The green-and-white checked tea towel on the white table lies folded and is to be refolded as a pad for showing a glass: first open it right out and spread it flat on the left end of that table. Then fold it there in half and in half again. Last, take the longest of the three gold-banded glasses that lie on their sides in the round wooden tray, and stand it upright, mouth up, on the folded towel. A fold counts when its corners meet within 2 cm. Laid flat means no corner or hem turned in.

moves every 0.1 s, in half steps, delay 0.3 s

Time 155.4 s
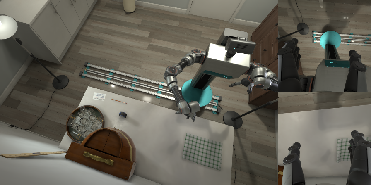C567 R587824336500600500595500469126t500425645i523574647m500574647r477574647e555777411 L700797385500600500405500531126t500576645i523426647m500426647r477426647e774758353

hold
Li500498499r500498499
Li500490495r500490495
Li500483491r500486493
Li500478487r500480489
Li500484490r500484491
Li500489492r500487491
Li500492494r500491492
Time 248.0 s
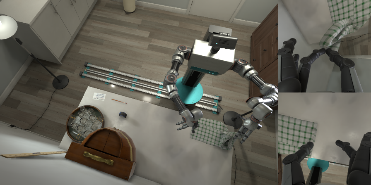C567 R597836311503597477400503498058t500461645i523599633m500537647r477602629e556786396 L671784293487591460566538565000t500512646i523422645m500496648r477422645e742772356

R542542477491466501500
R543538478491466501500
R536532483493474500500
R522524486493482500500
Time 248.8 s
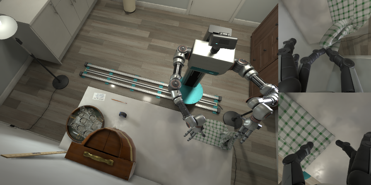C567 R614852302515594470410500456058t500461645i523599633m500537647r477602629e565797392 L671784293487591460566538565000t500512646i523422645m500496648r477422645e742772356

Rt500497500m500503500
R500500504502508499500t500495500m500505500
R504502507503516498500
R506504510505524497500
R509504511508530498500
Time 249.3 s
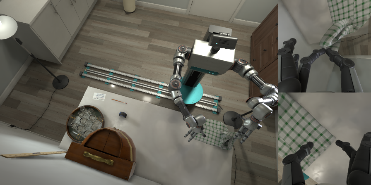C567 R615852302515594470411500455058t500461645i523599633m500537647r477602629e565798392 L671784293487591460566538565000t500512646i523422645m500496648r477422645e742772356

R510504513508534498500
R510506513508534498500
R508506514508534498500
R508504514508534498500
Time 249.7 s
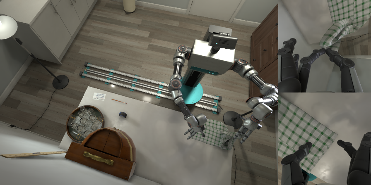C567 R616853304512595471404503471067t500457645i523599633m500541647r477602629e566797392 L671784293487591460566538565000t500512646i523422645m500496648r477422645e742772356

R510504513510534497500
R510506513510534497500
R510506513508534498500
R508506514508534498500
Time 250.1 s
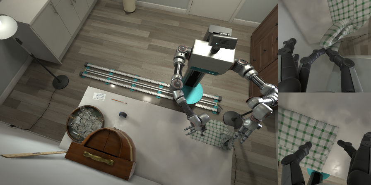C567 R617854307507596474400506497067t500457645i523599633m500541647r477602629e568796391 L671784293487591460566538565000t500512646i523422645m500496648r477422645e742772356

R508506514508534498500
R510506513508534498500
R510504513510534497500
R510504513510534497500
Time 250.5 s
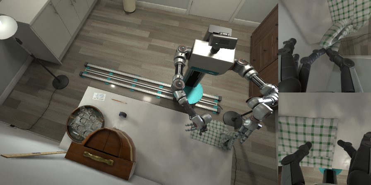C567 R620855311502598480404508527067t500457645i523599633m500541647r477602629e572795391 L671784293487591460566538565000t500512646i523422645m500496648r477422645e742772356

R508506514508534498500
R508506514509534499500
R510506513508534498500
R510506513508534498500
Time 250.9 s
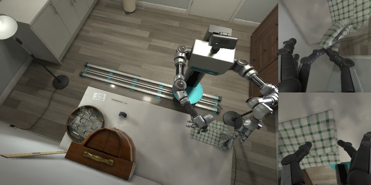C567 R621856313500599485413508549067t500457645i523599633m500541647r477602629e574795390 L671784293487591460566538565000t500512646i523422645m500496648r477422645e742772356

R507506512508534498500
R507506512508534498500
R507506512510534497500
R506510510510532497500
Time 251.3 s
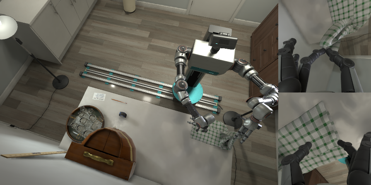C567 R623858316499600492429505571067t500457645i523599633m500541647r477602629e577796390 L671784293487591460566538565000t500512646i523422645m500496648r477422645e742772356

R506522510506526499500
R505534509503518498500
R503538505502508499500
R501534502
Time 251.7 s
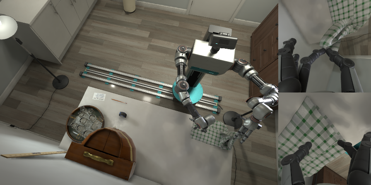C567 R625860319500600499452501588067t500457645i523599633m500541647r477602629e580799389 L671784293487591460566538565000t500512646i523422645m500496648r477422645e742772356

R502520499500500500500
hold
hold
hold
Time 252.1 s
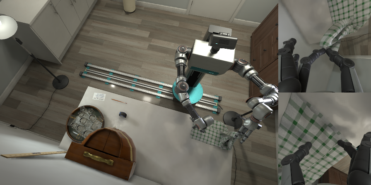C567 R626868320500600500458500591067t500457645i523599633m500541647r477602629e580802389 L671784293487591460566538565000t500512646i523422645m500496648r477422645e742772356

R500504500
R500506500
R500504500
hold
hold
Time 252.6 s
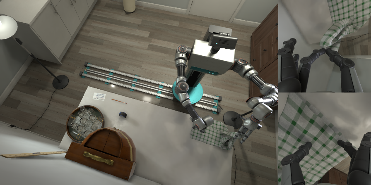C567 R626868320500600500458500591067t500457645i523599633m500541647r477602629e580803389 L671784293487591460566538565000t500512646i523422645m500496648r477422645e742772356

Rt500505500m500495500
hold
Rt500505500m500495500
Rt500505500m500495500
Rt500505500m500495500
Rt500505500
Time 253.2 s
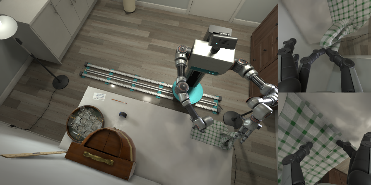C567 R626869320500600500458500591058t500461645i523599633m500537647r477602629e581803389 L671784293487591460566538565000t500512646i523422645m500496648r477422645e742772356

Ri500503497m500494499
Rt500510498i500501499m500485496r500497502
Rt500502500i500504496m500497500r500500499
Ri500504496m500503501r500501499
Rt500497501i500504496
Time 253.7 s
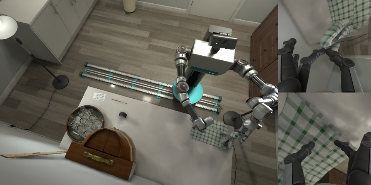C567 R626869320500600500458500591050t500465645i523599633m500532647r477602629e581803389 L671784293487591460566538565000t500512646i523422645m500496648r477422645e742772356

hold
hold
Rt500495500m500505500
Rt500490500m500510500
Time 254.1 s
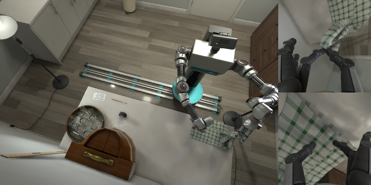C567 R626869320500600500458500591046t500467645i523597634m500531647r477603629e581803389 L671784293487591460566538565000t500512646i523422645m500496648r477422645e742772356

Rt500490500i500504497m500510500
hold
hold
Ri500504496
hold
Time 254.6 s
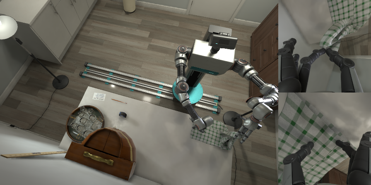C567 R626869320500600500458500591063t500459645i523598633m500540647r477603629e581803389 L671784293487591460566538565000t500512646i523422645m500496648r477422645e742772356

Ri500504497
hold
hold
R500502500i500501499
hold
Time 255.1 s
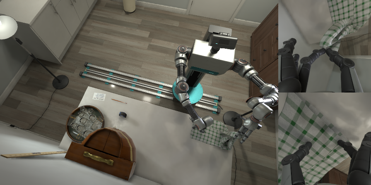C567 R626869320500600500458500591067t500457645i523601630m500541647r477603629e581803389 L671784293487591460566538565000t500512646i523422645m500496648r477422645e742772356

R500502500
hold
hold
Rt500503500m500497500
Rt500505500m500495500
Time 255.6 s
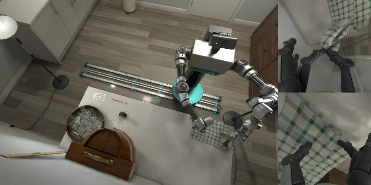C567 R626869320500600500458500591066t500457645i523602629m500541647r477603629e581803389 L671784293487591460566538565000t500512646i523422645m500496648r477422645e742772356

hold
Rt500505500m500495500
Rt500505500m500495500
Rt500505500m500495500
Rt500503499m500496499
Rt500513498i500496503m500481496r500496504
Rt500521494i500494505m500468490r500494505
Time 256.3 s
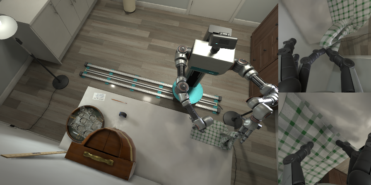C567 R626869320500600500458500591057t500462645i523602629m500536647r477603629e581803389 L671784293487591460566538564000t500512646i523422645m500496648r477422645e742772356

Rt500520495i500494505m500472491r500494505
Rt500494501i500503497m500512503r500502498
hold
Rr500505496
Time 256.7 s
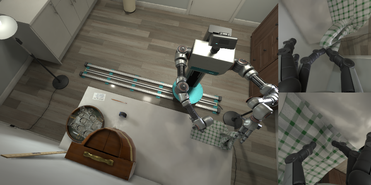C567 R626869320500600500458500591020t500476642i523598633m500514641r477599632e581803389 L671784293487591460566538565000t500512646i523422645m500496648r477422645e742772356

hold
hold
hold
hold
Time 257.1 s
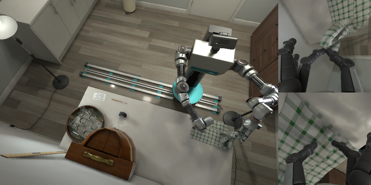C567 R626869320500600500458500591043t500469644i523602629m500529646r477602629e581803389 L671784293487591460566538565000t500512646i523422645m500496648r477422645e742772356

Rt500496500m500505500
Rt500490500m500510500
Rm500510500
hold
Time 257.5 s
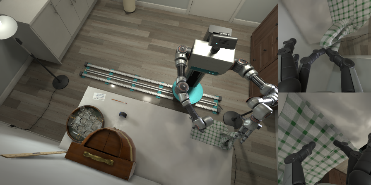C567 R626869320500600500458500591046t500467644i523602629m500531646r477603629e581803389 L671784293487591460566538565000t500512646i523422645m500496648r477422645e742772356

Rt500496500
hold
hold
hold
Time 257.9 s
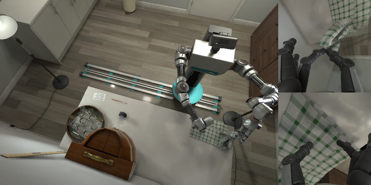C567 R626869320500600500458500591064t500458645i523602629m500540646r477603629e581803389 L671784293487591460566538565000t500512646i523422645m500496648r477422645e742772356

hold
hold
hold
hold
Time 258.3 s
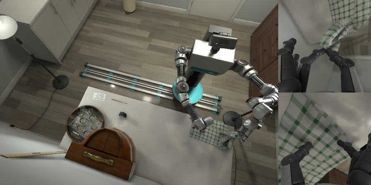C567 R626869320500600500458500591066t500457645i523602629m500541646r477603629e581803389 L671784293487591460566538565000t500512646i523422645m500496648r477422645e742772356

hold
R500502500
hold
hold
R500502500m500502500
hold
Rm500502501
R500502500m500502501
Rm500502501
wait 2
R500500500m500503500
R498496501
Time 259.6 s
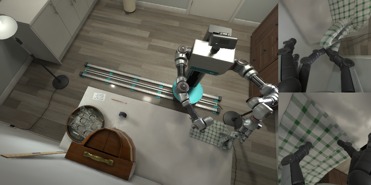C567 R626869320500600501457500590066t500457645i523602629m500541647r477603629e581803389 L671784293487591460566538564000t500512646i523422645m500496648r477422645e742772356

R494496513
R488498523m500501500
R490502518m500499500
hold
R502504496
R505502492m500499500
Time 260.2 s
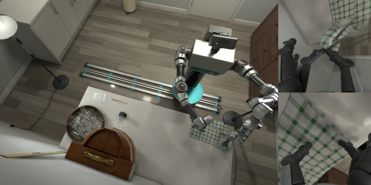C567 R625869323500600500457500591069t500457645i523602629m500544647r477603629e576802390 L671784293487591460566538565000t500512646i523422645m500496648r477422645e742772356

R504500491
R504502491
R505502492m500498500
R505500492
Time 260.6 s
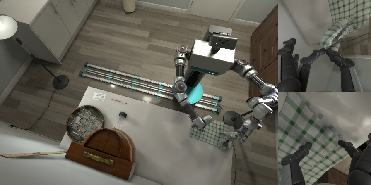C567 R625869323500600500457500591068t500457645i523602629m500543647r477603629e577803390 L671784293487591460566538565000t500512646i523422645m500496648r477422645e742772356

R504502491
R504502491m500498500
R504500491
R505502492
